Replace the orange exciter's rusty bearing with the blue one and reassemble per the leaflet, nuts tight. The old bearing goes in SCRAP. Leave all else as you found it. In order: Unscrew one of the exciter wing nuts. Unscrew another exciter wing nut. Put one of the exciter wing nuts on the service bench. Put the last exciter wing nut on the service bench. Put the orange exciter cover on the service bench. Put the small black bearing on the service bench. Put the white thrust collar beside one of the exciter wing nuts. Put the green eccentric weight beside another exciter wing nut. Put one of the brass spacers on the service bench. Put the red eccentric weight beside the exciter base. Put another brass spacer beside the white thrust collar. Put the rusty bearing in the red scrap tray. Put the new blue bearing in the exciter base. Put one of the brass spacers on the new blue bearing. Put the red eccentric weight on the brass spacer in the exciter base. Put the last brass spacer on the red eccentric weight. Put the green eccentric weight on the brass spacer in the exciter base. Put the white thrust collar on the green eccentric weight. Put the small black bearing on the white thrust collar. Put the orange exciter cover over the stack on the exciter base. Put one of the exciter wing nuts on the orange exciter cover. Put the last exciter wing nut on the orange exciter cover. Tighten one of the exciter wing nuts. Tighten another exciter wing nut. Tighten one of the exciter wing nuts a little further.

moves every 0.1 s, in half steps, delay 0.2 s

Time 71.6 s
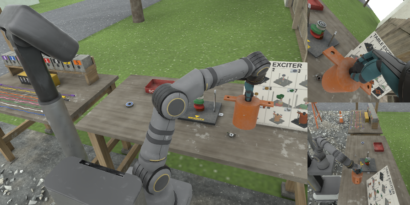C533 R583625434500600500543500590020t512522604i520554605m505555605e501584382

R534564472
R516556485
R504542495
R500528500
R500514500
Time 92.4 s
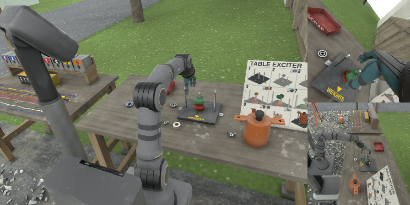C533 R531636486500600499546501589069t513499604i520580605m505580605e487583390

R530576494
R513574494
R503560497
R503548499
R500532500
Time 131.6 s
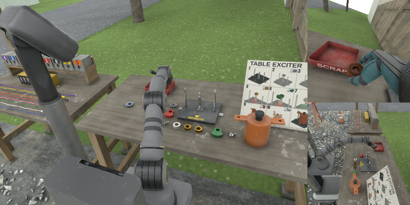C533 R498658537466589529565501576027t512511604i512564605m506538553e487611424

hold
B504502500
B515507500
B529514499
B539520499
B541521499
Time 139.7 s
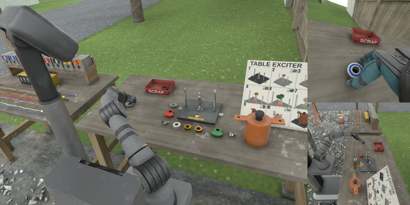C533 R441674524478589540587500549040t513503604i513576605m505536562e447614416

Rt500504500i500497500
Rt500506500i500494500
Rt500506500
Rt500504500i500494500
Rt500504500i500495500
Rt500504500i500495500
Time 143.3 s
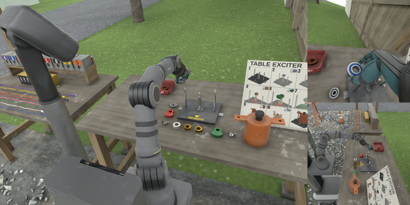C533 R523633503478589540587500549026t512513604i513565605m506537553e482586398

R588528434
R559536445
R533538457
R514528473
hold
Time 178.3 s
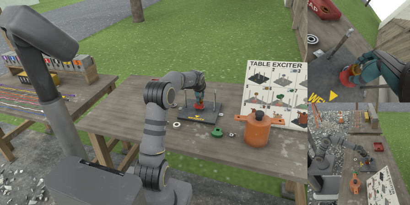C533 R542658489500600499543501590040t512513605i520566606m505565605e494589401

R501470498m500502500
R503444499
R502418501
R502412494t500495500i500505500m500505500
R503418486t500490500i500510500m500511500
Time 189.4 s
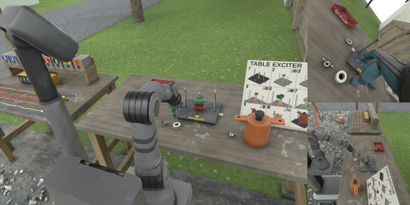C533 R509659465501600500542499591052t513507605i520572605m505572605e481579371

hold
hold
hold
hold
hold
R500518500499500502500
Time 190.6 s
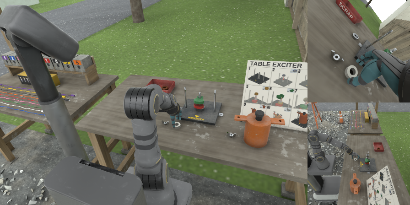C533 R507670463500600500543500590052t513507605i520572605m505572605e482580376

R500510500
hold
hold
hold
Rt500502500i500497500m500497500
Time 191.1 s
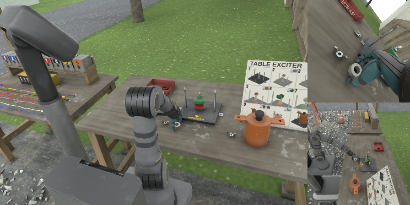C533 R507674463500600500542500591052t513507605i520572605m505572605e482580378

Rt500504500i500495500m500495500
Ri500495500m500495500
Rt500504500i500495500m500495500
Rt500504500i500495500m500495500
Rt500504500i500495500m500495500
Rt500504500i500495500m500495500
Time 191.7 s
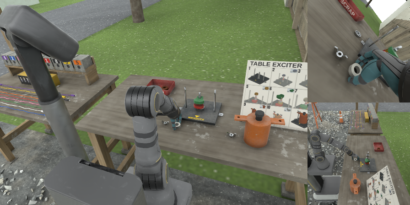C533 R507674463500600500542500591041t513511605i520565605m505565605e482580378

Rt500504500i500495500m500495500
Rt499500500i500495500m500495500
Rt500503499i500498499m500499499
Rt501512498i499496499m500497499
Rt502520496i499494499m500494498
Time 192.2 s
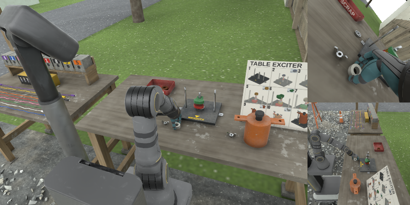C533 R507674463500600500542500591033t513513605i520559606m505559606e482580378

Rt501521495i499492498m500492497
Ri499489497m500489496
R502496501
R502478501
R504456501t502520495i498490498m499490497
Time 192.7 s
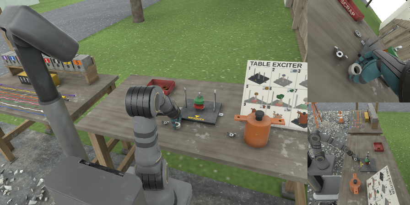C533 R507674463500600500542500591030t513516604i521559605m506560605e482580378

R511430506
R520410514
R538398529
R555396541
R573402557
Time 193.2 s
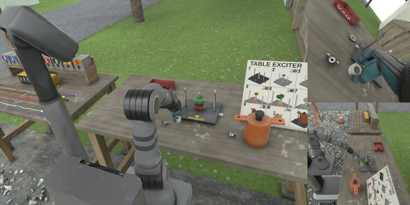C533 R509663465500600500542500591030t513516604i520559605m505560605e482580374

R585414565
R595426571
R601438573
R599452572500500500500
R594468570
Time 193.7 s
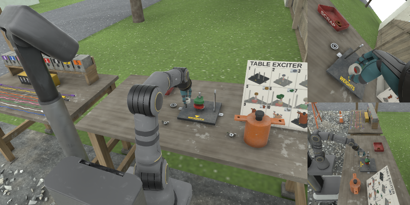C533 R525644477499600499542501591030t513516604i520559605m505560605e484581381

R576488555
R555504541
R532508522
hold
hold
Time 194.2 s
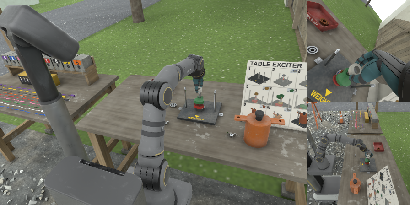C533 R541640489499600499542501591030t513516604i520559605m505560605e491587397

hold
hold
R500510500
R498520499
R498530499t500519495i499489497
R500534500
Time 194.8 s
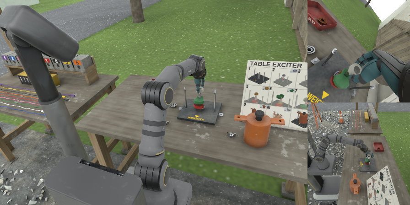C533 R542641489499600500543501591030t513516604i520559605m505560605e492588399

R502534501
R502534501
R500530500
R500526500
R501518498
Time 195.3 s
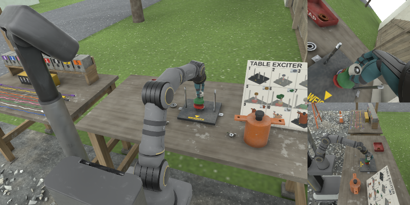C533 R542648490499600499543501591030t512516604i521558605m505560605e492588399

Rt502520495
hold
hold
Rt501510499i499495499m500495499
Rt499500500i500499500m500499500
Rt500499500i500501500m500501500
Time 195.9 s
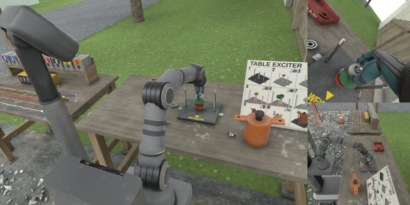C533 R542651489499600500542501591030t512516604i521558605m505560605e493589400

Rt500499500i500502500m500502500
Rt500499500i500503500m500503500
Rt500498500i500503500m500503500
Rt501495500i500507500m500506500
Rt501494500
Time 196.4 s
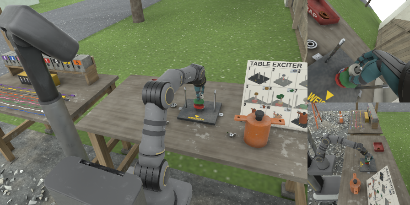C533 R542651489499600500542501591036t512513605i521561605m505562605e493589400

Rt501496500
Rt500499500i499502500m501501500
R502488501t500499500i499503500m501503500
R502470501t500501500
R499448502t500499500i500503500m500503500
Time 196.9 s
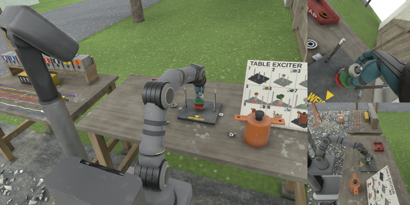C533 R542651489499600499542501591047t513508605i520568605m505568605e493589400

R492428504
R476422513
R452430527
R425450543
R403476556
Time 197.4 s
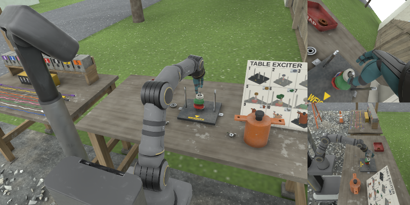C533 R540639491499600500543501591051t512507605i520571605m505571605e492588399

R393506561
R392532563501500498500
R398558558
R411584551
R430602540
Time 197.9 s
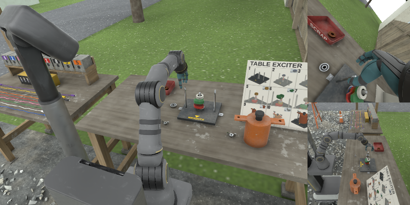C533 R520638502500600500543500590051t513507605i520571605m505571605e486589403

R451612529
R468606518
R482588508
R492558504
R499530502
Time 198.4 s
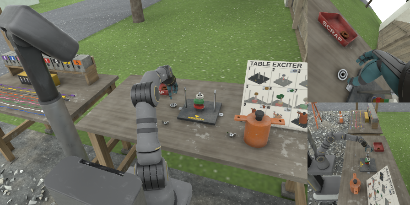C533 R508658509501600500543500591051t513507605i520571605m505571605e481594409

hold
hold
hold
hold
R501518498
R501536496
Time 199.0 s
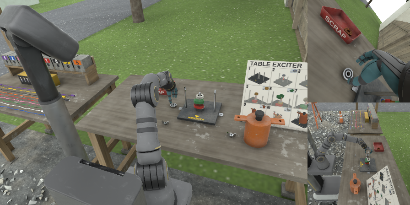C533 R507664510500600500542500591051t513507605i520571605m505571605e480595411

R501548496502500501500
R501544496
R501536496
R501530498
hold
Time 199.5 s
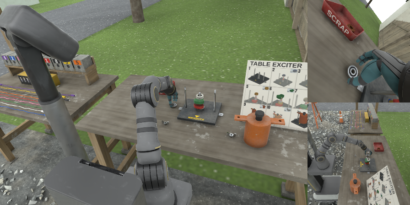C533 R507671509500600501542499591051t513507605i520571605m505571605e480596413

hold
hold
R503500499t500503500i500497500m500497500
Rt500505500i500495500m500495500
Rt500505500i500495500m500495500
Rt500505500i500495500m500495500
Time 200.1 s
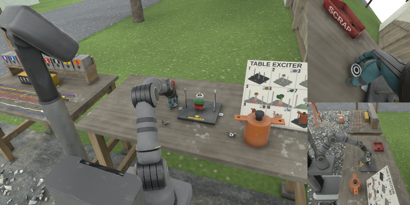C533 R507674509500600501542499591050t513508605i520571605m505571605e480597414

Rt500504500i500495500m500495500
Rt500504500i500495500m500495500
Rt500504500i500495500m500495500
Rt500504500i500495500m500495500
Rt500500499i500499500m500499500
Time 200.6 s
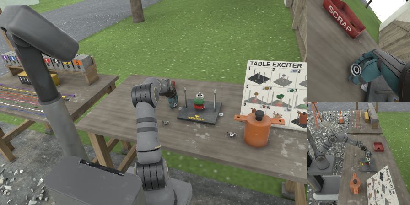C533 R507674509500600501542499591035t513515605i520563605m505562605e480597414

Rt501507499i500497499m500497499
Rt501515497i499494499m500494498
Rt502520495i499491498m500492497
hold
Rt501519496i499489498m499490497
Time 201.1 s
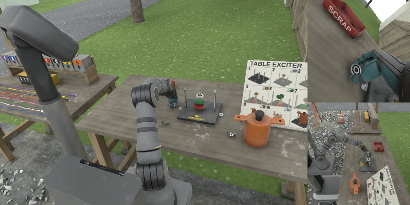C533 R507674509500600501542499591030t513517604i520560605m505560605e480597414

R500496500
R500478500
R501454498
R503422499e495482479
R506398496
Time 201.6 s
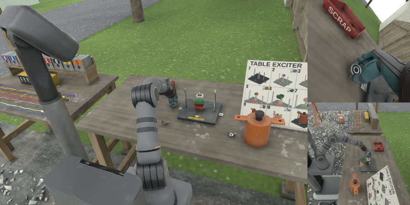C533 R507673509500600501542499591029t513517605i521559606m505559605e480597413

R511378493
R519368488
R532364482
R546368474
R565384462
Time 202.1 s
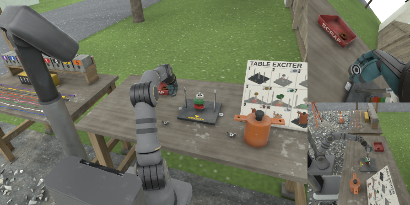C533 R509651508500600501542499591029t513517605i521559606m505559605e480593408

R586406452
R604442442
R614478437
R613516437
R602540442
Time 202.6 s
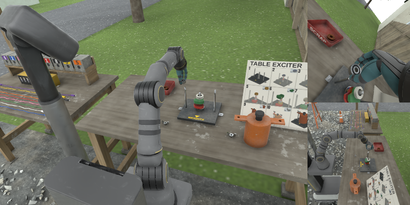C533 R524631499500600501542499591029t513517605i521559606m505559605e485589402

R576552455
R551550470
R527534484
hold
hold
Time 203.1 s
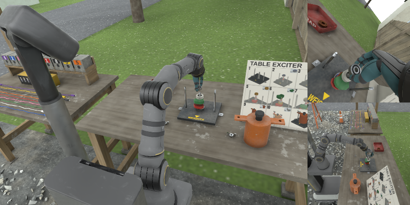C533 R541639489500600501542499591029t513517605i521559606m505559605e491587398

R503500499
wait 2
R502508501
R501518503
R501526503
R501530503
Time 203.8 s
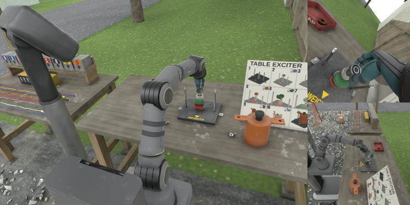C533 R542641489500600501542499591029t513517605i521559606m505559605e492587398

R502528501
R502526501
hold
R500508500
Rt501520495i498490497m501492497
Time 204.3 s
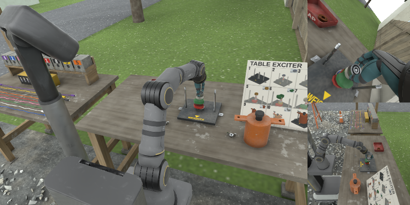C533 R542647489500600501542499591029t513517605i521559606m504559605e492588399

hold
hold
hold
Rt501510498i499495499m500496499
Rt501500500i501500500m499500500
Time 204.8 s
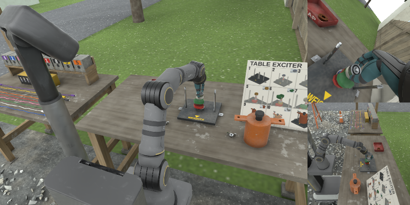C533 R542647489500600501542499591029t512517605i520559605m506559605e492588399

Rt500499500i500501500m500501500
Rt500499500i500502500m500501500
Rt500499500i500502500m500502500
Rt500498500i500503500m500503500
Rt500494500i500506500m500507500
Rt500496500
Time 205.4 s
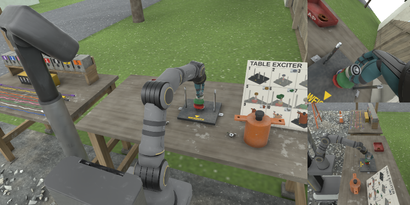C533 R542647489500600501542499591034t512514605i520562605m505561605e492588399

Rt500498500
hold
R503490499t501499500i500502500m500502500
R503472499
R513454498t500497500i500504500m500503500
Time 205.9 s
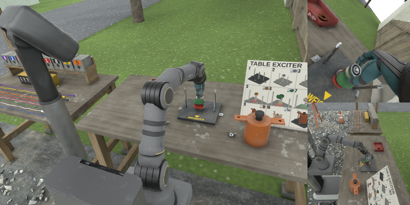C533 R542647489500600501542499591045t512510605i520568605m505568605e492588399

R535444498t500497500m500503500
R561444484500498500500
R581450464500496500500
R594456441500496500500
R597462422500496500500
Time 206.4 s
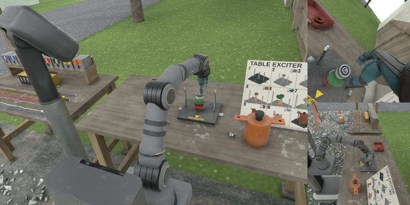C533 R548638488500600500542500591051t513507605i520571605m505572605e494589399

R597468410500496500500
R593474402500494500500
R590478399
R587482396500494500500
R584484392
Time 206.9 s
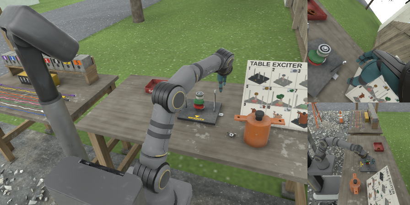C533 R569631469500600500539500592052t513507605i520572605m505572605e502589393

R581488389498496499500
R575492387498496499500
R570498383498496499500
R560502383500496500500
R548510387499496502500
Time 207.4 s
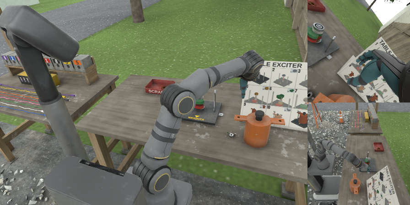C533 R584629449500600500536500593052t513507605i520572605m505572605e507589389

R529514404499496502500
R510518425
R498516452
R494510475
hold
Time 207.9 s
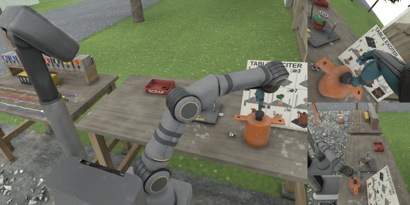C533 R591631429499600500534500594052t513507605i520572605m505572605e511589383

hold
hold
hold
R502520501
R503540499501498498500
R504552499
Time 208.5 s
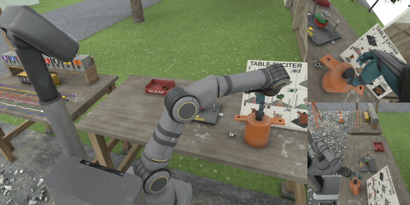C533 R591632427499600500534500594052t513507605i520572605m505572605e509588381

R503550499
R502540501
R502532501
R499520502
hold
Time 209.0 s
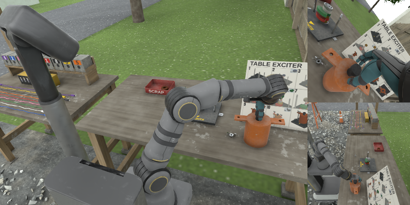C533 R591641426500600500533500595052t513507605i520572605m505572605e510588381

hold
hold
Rt500502500i500498500m500497500
Rt500504500i500495500m500495500
Rt500504500m500495500
Rt500504500i500495500m500495500
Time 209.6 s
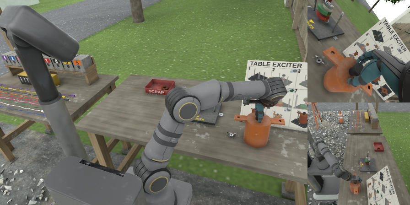C533 R591643427500600500533500595050t513508605i520571605m505570605e510588381

Rt500504500i500495500m500495500
Rt500504500i500495500m500495500
Rt500504500i500494500m500495500
Rt500504500i500494500m500494500
Rt500505500i500494500m500494500
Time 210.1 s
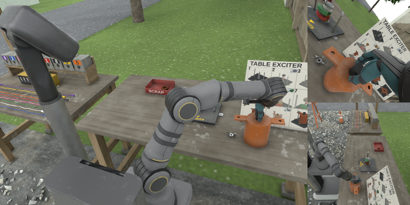C533 R591643427500600500533500595036t513514605i520562606m505562606e510588381

Rt500505500i500494500m500494500
Rt500505500i500494500m500494500
Rt500503500i500494500m500494500
Ri499498499m500498499
Rt500509498i499496499m500496498
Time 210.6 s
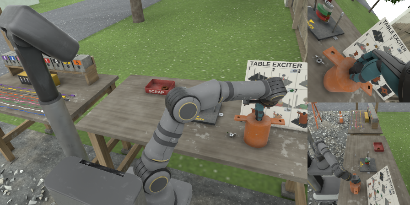C533 R591643427500600500533500595022t513519605i521554606m505554606e510588381

Rt501515496i499494498m500494497
Rt501518494i499492497m499492496
Rt501517495
Rt501516496
Ri498492498m500492497
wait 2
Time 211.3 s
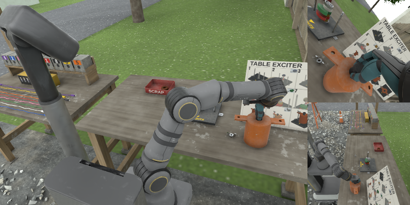C533 R591643426500600500533500595019t513521604i520553605m505553605e510588381

hold
R501496503
R499478502
R496456505
R479432516500502500500
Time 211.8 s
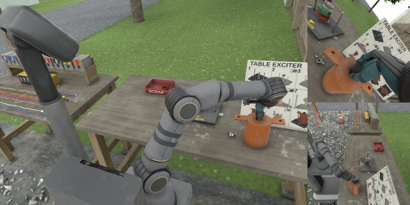C533 R591643426500600500533500595019t513521604i520553605m505553605e510588381

R461416531500504500500
R442412547500504500500
R430418557500504500500
R422428563500504500500
R418438568
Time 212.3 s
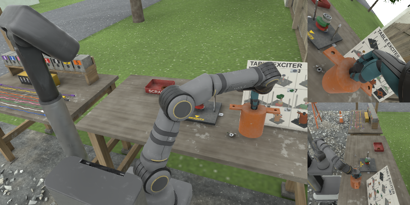C533 R585630432500600500534500594019t513521604i520553606m505554605e506586381

R416444572500504500500
R418450574
R417452576500504500500
R419456577
R418458579500504500500
